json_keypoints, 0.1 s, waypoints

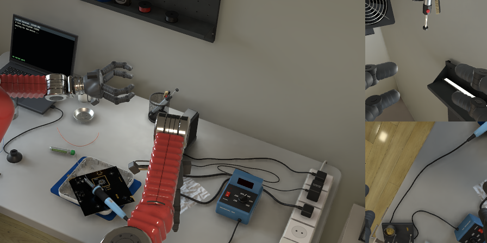R 540 63 236, 0 0 -100, 0 100 0, 126, tips 18 -74 147, 18 74 147, -18 74 147, -18 -74 147. L 499 626 174, 100 -1 10, 0 99 14, 62, tips 18 39 140, 18 -39 140, -18 -39 140, -18 39 140. Camera 360 -904 1351, 15 74 -65, 99 -13 9
{"right": {"points": [540.5, 63.3, 355.9, 540.3, -9.7, 235.9, 540.4, 136.4, 235.9], "thumb": [18.4, -73.8, 146.7], "index": [18.4, 73.6, 146.7], "middle": [-18.4, 73.6, 146.7], "ring": [-18.4, -73.6, 146.7]}, "left": {"points": [379.6, 627.3, 162.6, 498.8, 666.9, 180.3, 499.2, 585.4, 168.4], "thumb": [18.4, 39.1, 139.6], "index": [18.4, -39.2, 139.6], "middle": [-18.4, -39.0, 140.1], "ring": [-18.4, 39.3, 139.8]}}

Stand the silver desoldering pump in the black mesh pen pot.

{"done": true}
